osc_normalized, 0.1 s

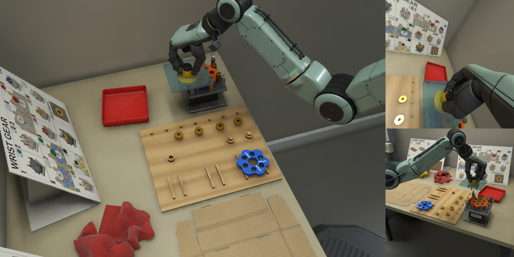R 739 -2 1017, 0 0 -100, 99 14 0, 19, tips 20 36 148, 31 75 149, 8 74 150, -14 52 67. Base. Camera 263 716 1786, 34 -53 -77, -85 -52 -2

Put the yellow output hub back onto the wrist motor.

[0.000, -0.114, -0.004, 0.000, 0.000, 0.000, 0.93, 0.000, 0.000, 0.000, 0.000, 0.000, 0.000, 0.000, 0.000, 0.000, 0.000, 0.000, 0.000, 0.000, 0.000, 0.000]
